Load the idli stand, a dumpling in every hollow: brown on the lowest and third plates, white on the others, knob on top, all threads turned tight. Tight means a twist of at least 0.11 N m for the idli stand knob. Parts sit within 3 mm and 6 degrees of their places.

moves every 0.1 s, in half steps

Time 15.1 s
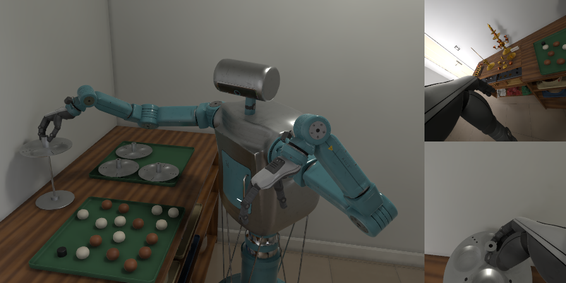C521 R345635590475581447409500542017t515532624i521566625m504563625e435629641 L536618446500600500587500549096t515512623i521394624m504394625e604624456

R500498500
hold
hold
R502506502500504500500
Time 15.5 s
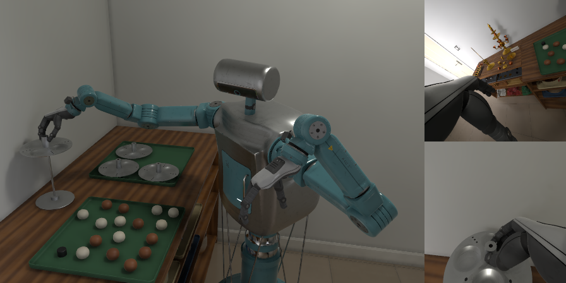C521 R345635590475581447409500542017t515532624i521566625m504563625e435628641 L536618446500600500587500549096t515512623i521394624m504394625e604624456

R503516503500508502500
R503526503500508502500
R503530503500506502500e505512515
R502526500
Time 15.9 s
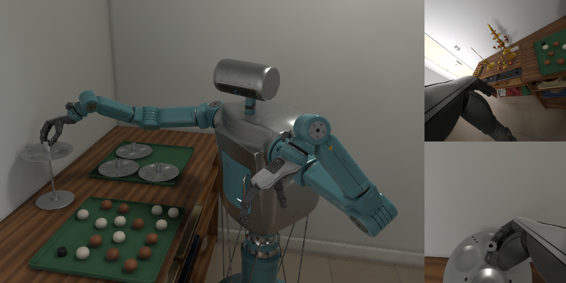C521 R346641591471581448412499547017t515532624i521566625m504563625e436631643 L536618446500600500587500549096t515512623i521394624m504394625e604624456

R500520500
R500510500
hold
hold
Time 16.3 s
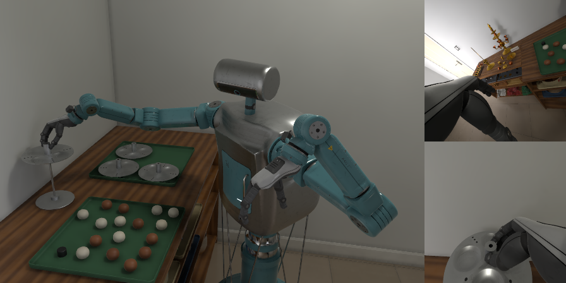C521 R346643591471580448412499547017t515532624i521566625m504563625e437632644 L536618446500600500587500549096t515512623i521394624m504394625e604624456

R500514500
R500532500
R500556502
R502570502
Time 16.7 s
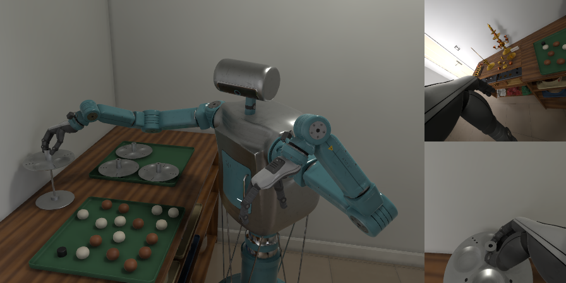C521 R346649591471581448412499547017t516532624i521566625m504563625e438635645 L536618446500600500587500549096t515512623i521394624m504394625e604624456

R500578500
R500578500
R500580500
R500582500
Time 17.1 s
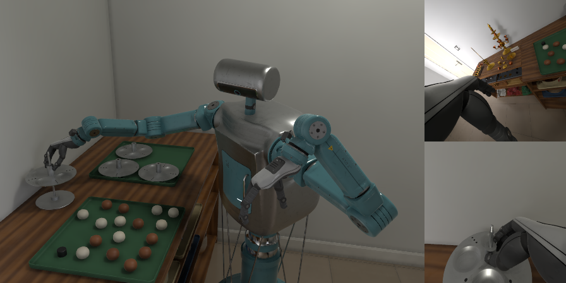C521 R346668591471580448412499547017t515531624i521566624m504563625e440643646 L536618446500600500587500549096t515512623i521394624m504394625e604624456

R500580500500500498500
R502578500t502519493i500491498m500490495e509522498
R502572500e507520497
R500562502
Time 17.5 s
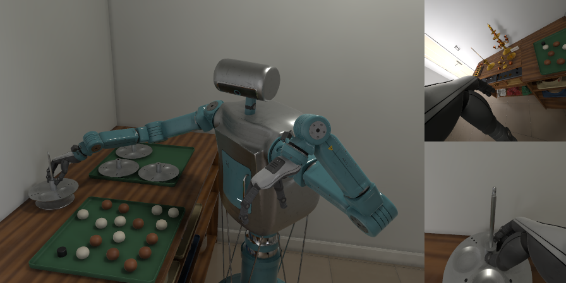C521 R346684591472581448412499547017t515532624i521566625m504563625e442648646 L536618446500600500587500549096t515512623i521394624m504394625e604624456

R500546500
R500528500t501514496i499493498m501492496
R500514500t500505499i500498499m500497499
Rt500499500i500501500m500501500
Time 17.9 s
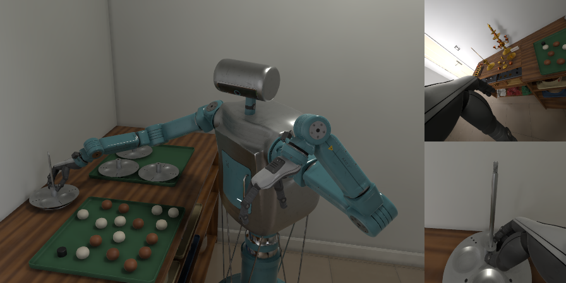C521 R346689591472581448412499547018t515531624i521566625m504563625e443651645 L536618446500600500587500549096t515512623i521394624m504394625e604624456

R500500500t500499500i500502500m500502500
Rt500499500i500502500m500503500
Rt500498500i500502500m500503500
R502498502t500493500i500505500m500507500
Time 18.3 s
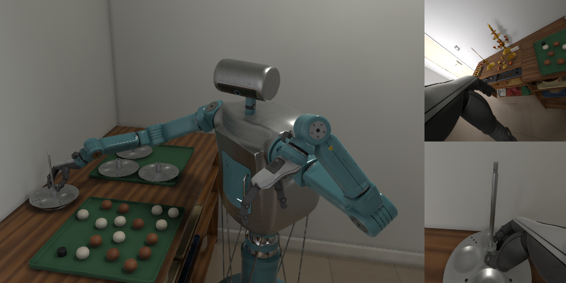C521 R346689591472581448412499547023t515529624i522569625m504566625e443651645 L536618446500600500587500549096t515512623i521394624m504394625e604624456

R507492514t500489500i500508500m500509500
R517484526i500506500
R537472537502496498500i500502500
R559466531505490497500
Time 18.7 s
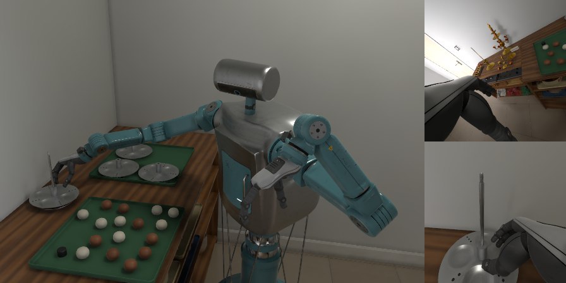C521 R351685596473581449411499545040t515519624i522575625m504574625e445650652 L536618446500600500587500549096t515512623i521394624m504394625e604624456

R575472492507480495500m500501500
R583486449511472494500t500498500i500502500m500503500e507488526
R582496418513468495500e497494497
R575500410515470495500e491502477
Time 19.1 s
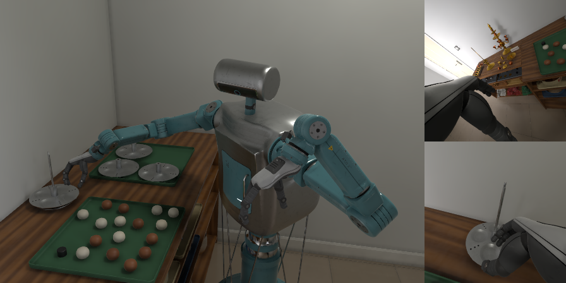C521 R368682585485586452404499527044t515517624i522576625m504577625e447648659 L536618446500600500587500549096t515512623i521394624m504394625e604624456

R573502408515470495500e487508466
R573504408515468495500e486508460
R574502406513468497500e485508456
R573502408515470499500e486508450
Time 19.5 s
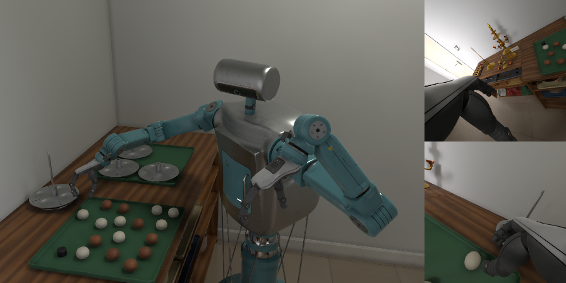C521 R384683566497591459400499505045t515517624i522577625m504577625e444650651 L536618446500600500587500549096t515512623i521394624m504394625e604624456

R573502408515470499500e486508442
R571500407515470499500e487506438
R573502408514470501500e488506432
R573502408514470501500e491504428
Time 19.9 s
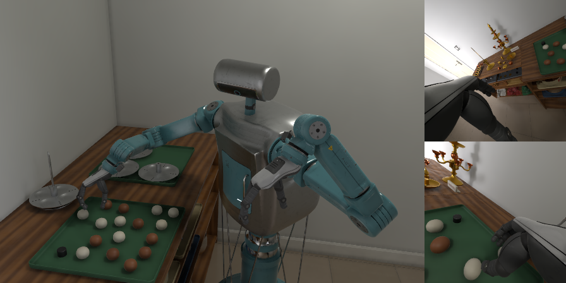C521 R400684547504595470401499484045t515517624i522577625m504577625e441651638 L536618446500600500587500549096t515512623i521394624m504394625e604624456

R575502408514470503500e494502423
R575502408514470503500e499500420
R573504408513470505500e502496416
R573504408513470505500
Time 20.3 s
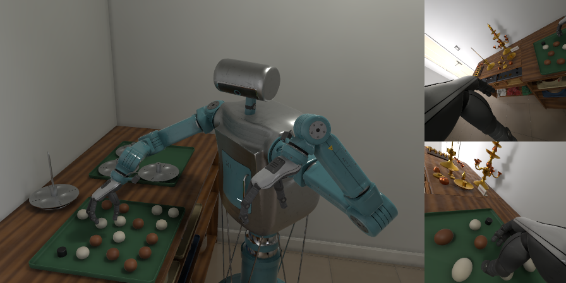C521 R415684528507598481407499463045t515517624i522577625m504577625e441651621 L536618446500600500587500549096t515512623i521394624m504394625e604624456

R575502408513470505500
R575502408513470507500
R575502408513470507500
R575502408512470509500e528482410
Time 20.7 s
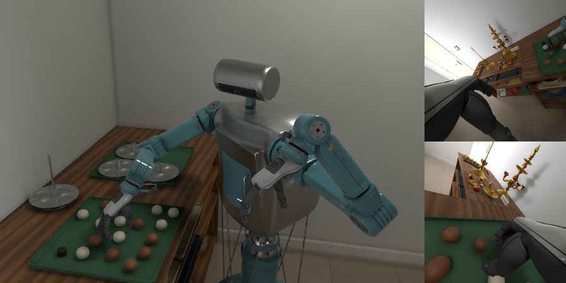C521 R429685512506599491416500446045t515517624i522577625m504577625e444649602 L536618446500600500587500549096t515512623i521394624m504394625e604624456

R575502412510470508500e531478413
R569502417508474508500
R553502438507480506500
R535502461505486505500e519482461
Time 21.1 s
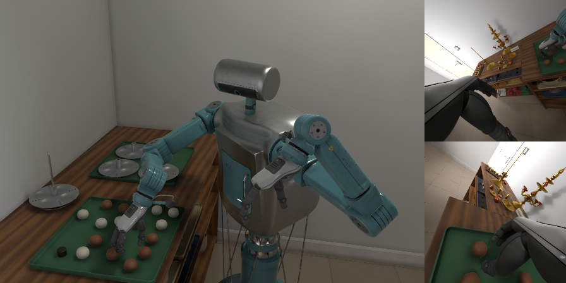C521 R444685494501600500428500430045t515517624i522577625m504577625e452646585 L536618446500600500587500549096t515512623i521394624m504394625e604624456

R516500481e506484483
hold
hold
hold
R495510497
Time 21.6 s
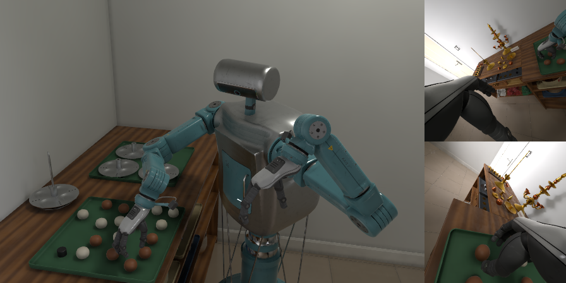C521 R445685493500600500430500429045t515517624i522577625m504577625e452643583 L536618446500600500587500549096t515512623i521394624m504394625e604624456

R492522492e500496498
R490540490e501490496
R488550491498500500500t500503500i500498500m501498500e501490496
R491546494t500505500i500496500m501496500e503500497
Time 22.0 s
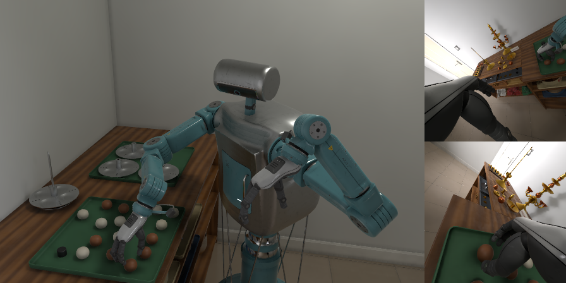C521 R443693491500600500430500429044t515517624i522577625m504577625e453642582 L536618446500600500587500549096t515512623i521394624m504394625e604624456

R497532497
R500518500t500504500i500496500m500496500
Rt500499500i500496500m500496500
Ri500501500m500496500
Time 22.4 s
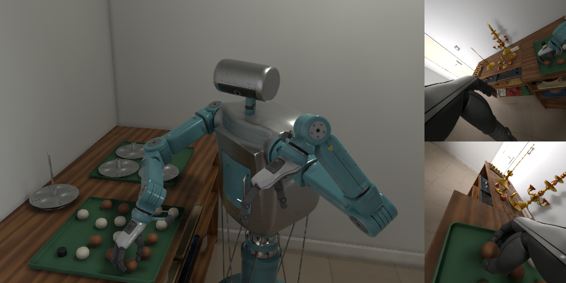C521 R443697491500600499430500429037t515521624i522573625m504573625e453643582 L536618446500600500587500549096t515512623i521394624m504394625e604624456

R500498500m500496500
R500486500t500501500i499500500m500501500
R500466502t501505500i499496500m500501500
R488442518500502500500i500496500e476464515
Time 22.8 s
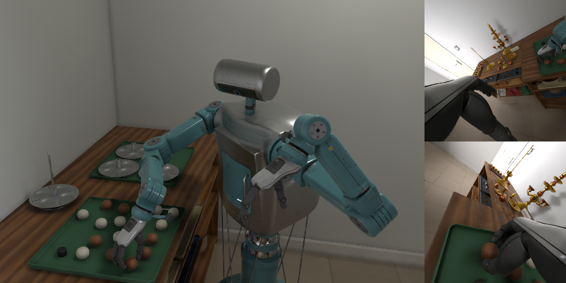C521 R443694491500600499430500429036t515520624i521572625m504571625e453642582 L536618446500600500587500549096t515512623i521394624m504394625e604624456

R473428537500506500500m500499500e462456533
R458442562500510500500t500503500i500498500m500498500e453468555
R445466582500512498500t499503500i500496500m500496500e453486574
R439484593500514498500t499504500i500496500m500496500e455492582
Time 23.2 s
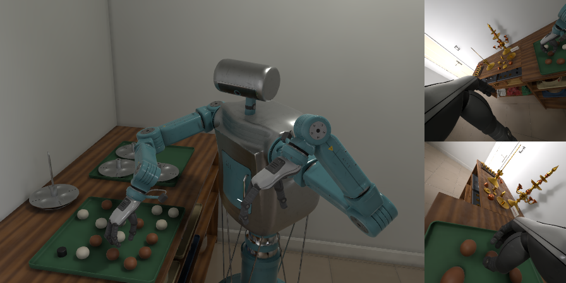C521 R435683503500600499425499433029t515525624i521569625m504570625e444636593 L536618446500600500587500549096t515512623i521394624m504394625e604624456

R457494564t500504500i500496500m500496500e474498556
R484500525502504500500t500504500i500496500m500496500
Rt500504500i500496500m500496500
Rt500504500i500496500m500496500
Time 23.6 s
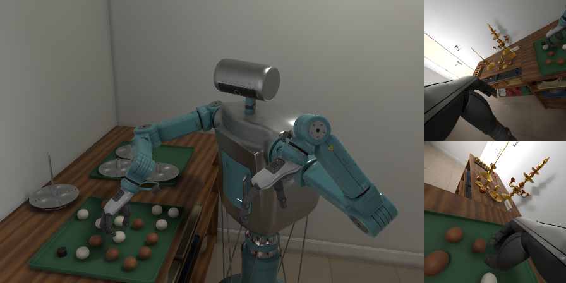C521 R429682511500600499423500437020t515529624i521564625m504565625e440635600 L536618446500600500587500549096t515512623i521394624m504394625e604624456

Rt500504500i500496500m500496500
Rt500504500i500496500m500496500
R500500500t500504500i500496500m500495500
Rt500504500i500495500m500495500
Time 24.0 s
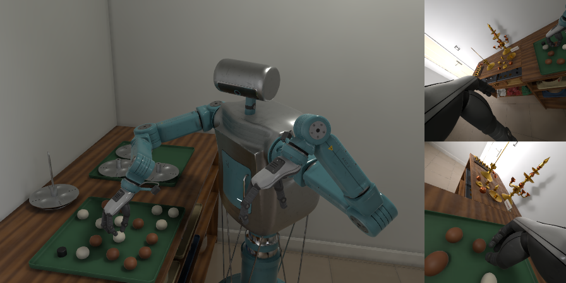C521 R429682511500600500423500437011t515534624i521559625m504560625e440635600 L536618446500600500587500549096t515512623i521394624m504394625e604624456

Rt500504500i500495500m500495500
Rt500504500i500495500m500495500
Rt499500500i500498500m500501500
R505502495t500492500i500509500m500509500
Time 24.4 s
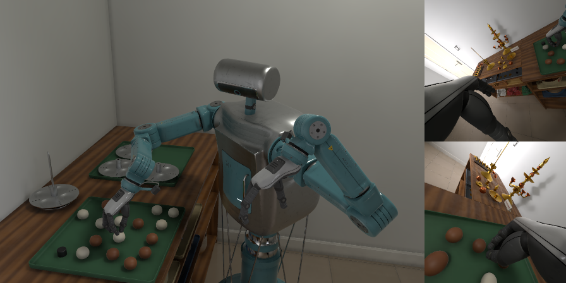C521 R429682511500600500423500437001t515538624i521553625m504554625e440635600 L536618446500600500587500549096t515512623i521394624m504394625e604624456

R513504487500502500500t500486500i500517500m500513500
R529508470500504500500t500482500i500520500m500517500
R543512452500506500500t500484500i500516500m500515500
R551514444500506500500t500490500
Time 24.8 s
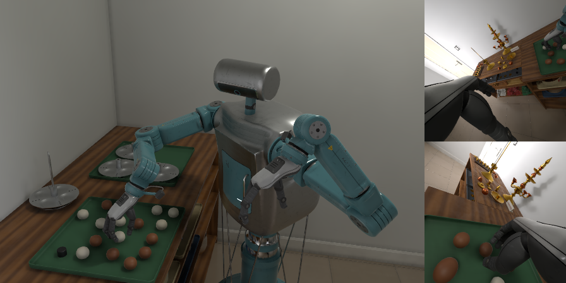C521 R433683507500600500421500438031t515524624i521571625m504570625e444637594 L536618446500600500587500549096t515512623i521394624m504394625e604624456

R554514442500508500500
R545512455
R530508468500504502500
R514504485
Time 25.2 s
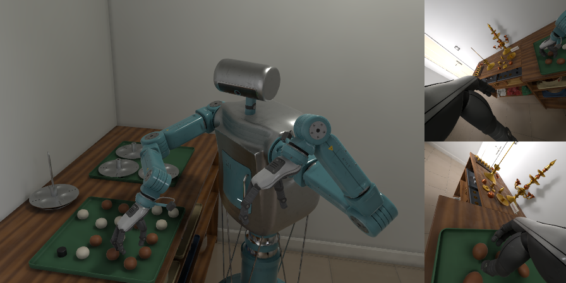C521 R443685496500600500419500442045t515517624i521577625m504577625e451638583 L536618446500600500587500549096t515512623i521394624m504394625e604624456

R505502495500500500500
hold
R500500500
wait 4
R498500498
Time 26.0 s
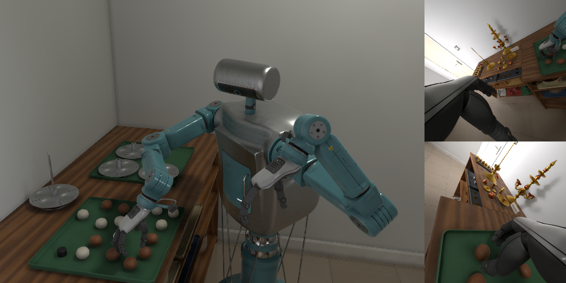C521 R444686495500600500418500442045t515517624i521577625m504577625e451638582 L536618446500600500587500549096t515512623i521394624m504394625e604624456

hold
hold
hold
R497508497e500496498
R493520494
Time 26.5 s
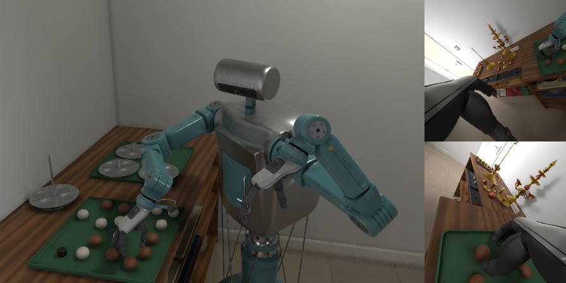C521 R444686494500600500419500442045t515517624i521577625m504577625e452638581 L536618446500600500587500549096t515512623i521394624m504394625e604624456

R489538494
R489552494t500504500i500497500m500497500
R493546494t500507500i500495500m500495500
R498530498t500506500i500495500
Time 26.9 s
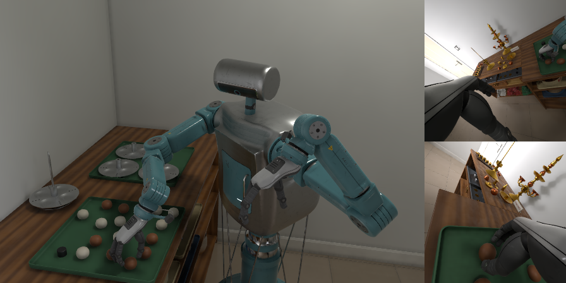C521 R442695493500600500419500442040t515519624i521575625m504575625e454642580 L536618446500600500587500549096t515512623i521394624m504394625e604624456

R500514500t500505500i500495500m500495500
Rt500499500i500499500m500495500
Rt500501500i500499500m499500500
R500502502t500505499i500497499m500500499
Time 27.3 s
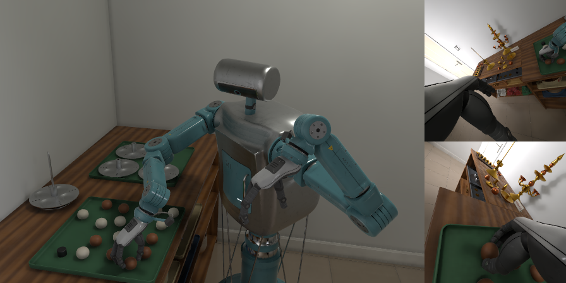C521 R442697493500600500419500442036t515520625i521572626m504571625e454642580 L536618446500600500587500549096t515512623i521394624m504394625e604624456

R500488502t501507499i500496499
R497470503m500499500
R488444516500502500500
R476428534500504500500m500498500e465462529
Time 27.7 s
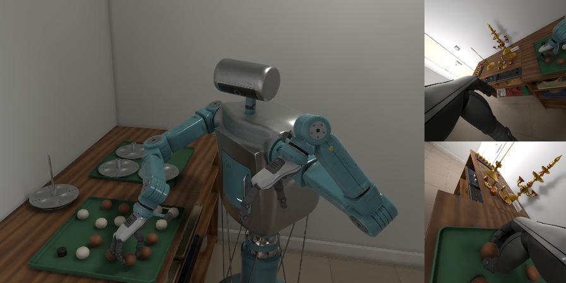C521 R442693493500600500418500442034t515522624i521572625m504572625e452640582 L536618446500600500587500549096t515512623i521394624m504394625e604624456

R460438559500506500500e454468553
R446460580500508500500e449482573
R439482593500508500500e451492585
R436494595502510500500
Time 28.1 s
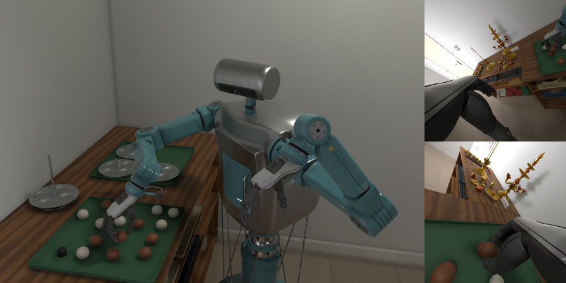C521 R431681509500600499415499447033t515523624i521572625m504571625e442635596 L536618446500600500587500549096t515512623i521394624m504394625e604624456

R436498595502510498500
R436500595500510498500
R436500597500508500500
R436500595500508500500e485494589
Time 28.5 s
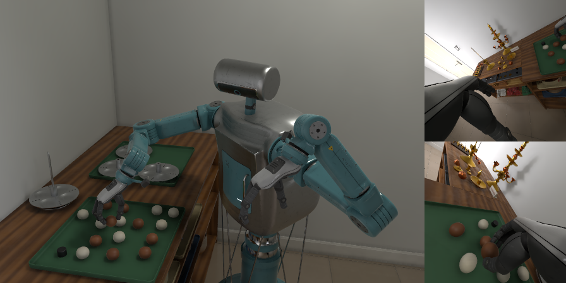C521 R418681530500600500412500453033t515523624i521571625m504571625e436636615 L536618446500600500587500549096t515512623i521394624m504394625e604624456

R436498595500510500500e489488586
R436498595502510500500
R436498595502510500500
R436500595500510498500
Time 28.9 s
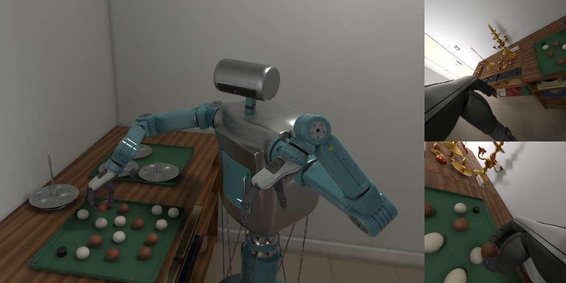C521 R404681550500600500409500459033t515523624i521571625m504571625e435634633 L536618446500600500587500549096t515512623i521394624m504394625e604624456

R438500595500508498500
R436500595500508500500e511486570
R436498595500510500500e514484567
R436498595500510500500t499504500i500496500m500498500e516486559
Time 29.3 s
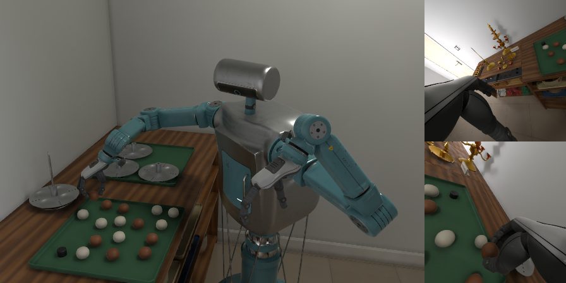C521 R391681569500600500406500465032t515523624i521571625m504571625e438632648 L536618446500600500587500549096t515512623i521394624m504394625e604624456

R436500595502510500500
R435500592502510502500
R429500589500510500500t500506498i499495499m500497499
R424502584500510500500
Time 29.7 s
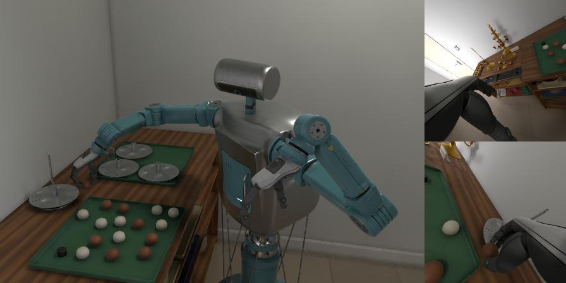C521 R377681589500600500404500471032t514523625i521570626m504570625e441631657 L536618446500600500587500549096t515512623i521394624m504394625e604624456

R416504574500510500500
R407506561500510502500
R401508542500510502500
R403510522500510500500
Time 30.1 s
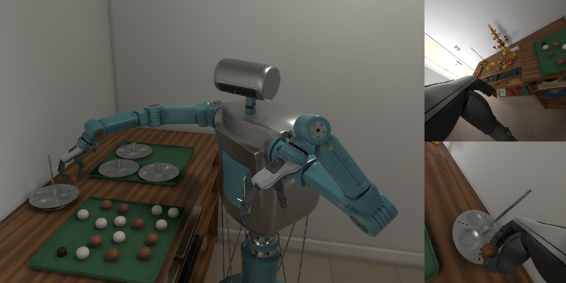C521 R358682602500600500402500478031t514524624i521570625m504569625e439631653 L536618446500600500587500549096t515512623i521394624m504394625e604624456

R425508504502508500500
R452506496502504502500
R477502495
hold
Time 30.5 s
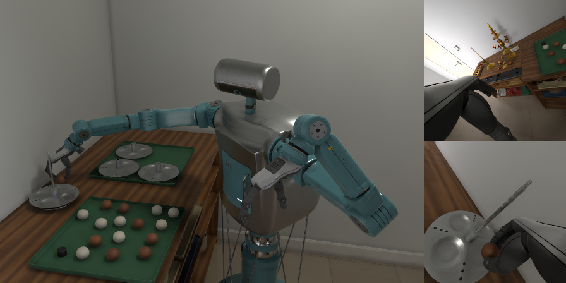C521 R347684603501600500402501482030t514524624i521570625m504569625e436632640 L536618446500600500587500549096t515512623i521394624m504394625e604624456

hold
hold
R500500500
R500506500
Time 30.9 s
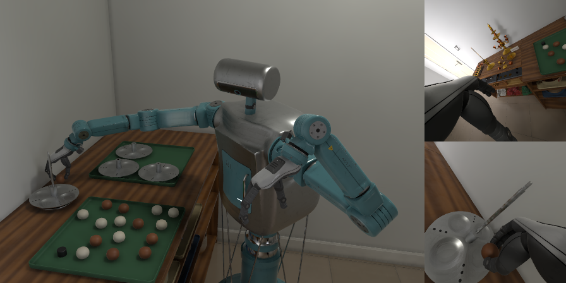C521 R347684603500600500402500482030t514524624i521570625m504569625e436631640 L536618446500600500587500549096t515512623i521394624m504394625e604624456

R498512500
R498526500
R498540498
R498542498
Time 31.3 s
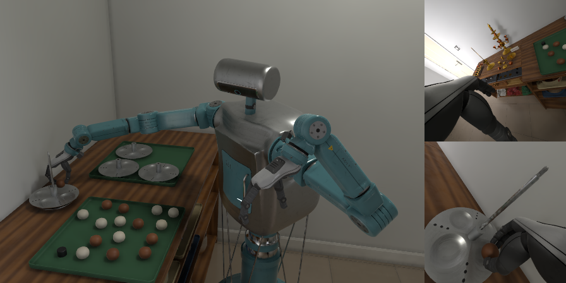C521 R347690603500600500402500482030t514524624i521570625m504569625e436634638 L536618446500600500587500549096t515512623i521394624m504394625e604624456

R498532498
R500520500t500503500i500498500m500499500
R500508500t500499500i500499500m500499500
Ri500501500m500501500
